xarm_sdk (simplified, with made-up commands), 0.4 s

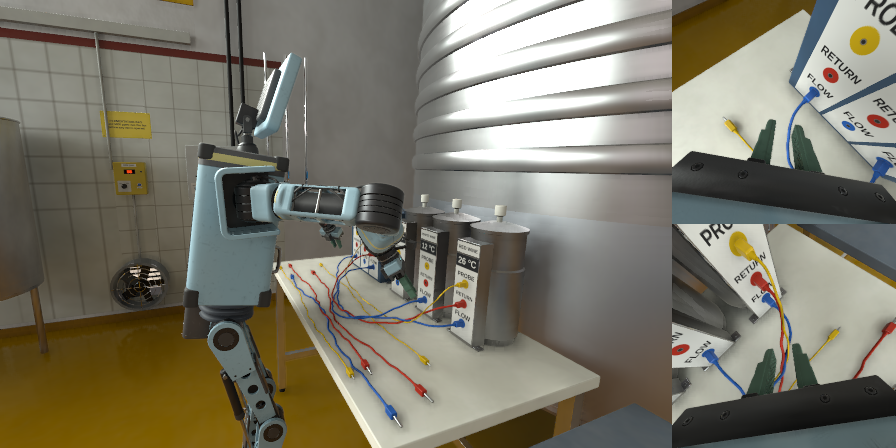R 469 -305 160, 47 -32 -82, -56 -83 0, 24. L 500 416 134, 46 33 -82, 58 -82 0, 24. Base. Camera -92 -1095 546, 35 92 -18, 93 -36 1
right.set_servo_cartesian([469.2, -305.4, 160.0, 179.9, -34.7, -34.1])
right.set_gripper_position(185)
left.set_servo_cartesian([500.0, 416.1, 134.0, 180.0, -34.6, 35.3])
left.set_gripper_position(185)
base.move(0.0, 0.0, 0.0)

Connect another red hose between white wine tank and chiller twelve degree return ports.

right.set_servo_cartesian([431.9, -367.1, 164.3, 179.9, -34.3, -50.9])
left.set_servo_cartesian([463.3, 407.3, 133.5, 179.8, -34.6, 51.0])
base.move(-0.2, 0.0, 0.0)
